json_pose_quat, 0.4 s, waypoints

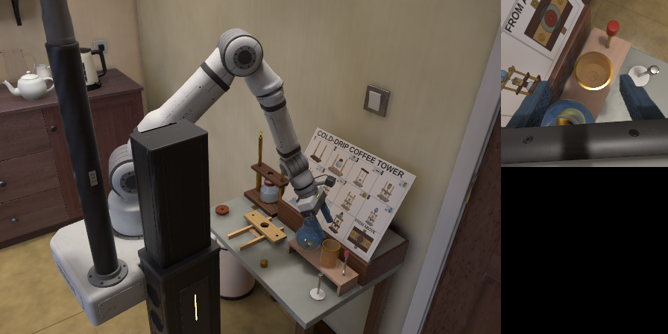R -229 -461 174, -48 -22 -85, -41 91 0, 77. Base. Camera -801 364 929, 65 -58 -49, -66 -76 3
{"arm": {"position": [-0.229, -0.461, 0.174], "rotation": [0.267, 0.203, -0.940, 0.059], "gripper": 0.077}, "base": [0.000, 0.000, 0.000]}

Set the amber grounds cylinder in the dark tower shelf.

{"arm": {"position": [-0.255, -0.461, 0.157], "rotation": [0.269, 0.203, -0.940, 0.059]}}
